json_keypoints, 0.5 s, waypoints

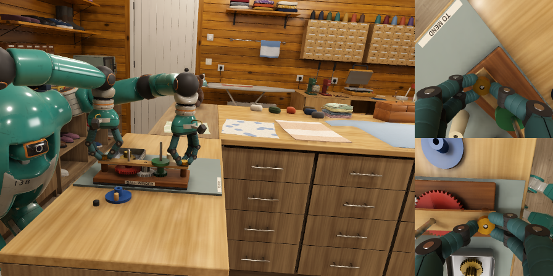R 400 45 966, 0 0 -100, -91 -42 0, 12, tips 0 -15 145, 12 14 146, -12 15 146. L 630 129 965, -1 1 -100, -40 -91 0, 12, tips 0 15 145, 12 -16 146, -12 -13 146. Base. Camera 998 -665 1298, -33 90 -28, 93 36 6
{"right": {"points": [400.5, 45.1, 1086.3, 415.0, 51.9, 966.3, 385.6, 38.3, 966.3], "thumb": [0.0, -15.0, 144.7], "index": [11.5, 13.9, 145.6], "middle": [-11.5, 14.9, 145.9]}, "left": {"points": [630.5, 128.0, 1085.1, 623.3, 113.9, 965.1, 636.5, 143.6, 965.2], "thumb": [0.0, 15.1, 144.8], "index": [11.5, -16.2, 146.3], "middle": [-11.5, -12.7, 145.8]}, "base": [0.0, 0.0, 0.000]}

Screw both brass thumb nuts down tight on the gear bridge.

{"right": {"points": [400.2, 44.8, 1087.1, 408.9, 49.0, 967.1, 390.8, 40.6, 967.1], "thumb": [0.0, -6.6, 141.3], "index": [11.5, 7.3, 143.6], "middle": [-11.5, 7.8, 143.4]}, "left": {"points": [632.6, 129.1, 1085.2, 627.4, 120.8, 965.1, 637.6, 138.0, 965.2], "thumb": [0.0, 7.0, 141.2], "index": [11.5, -8.4, 143.8], "middle": [-11.5, -4.3, 143.1]}, "base": [0.1, -0.2, 0.000]}
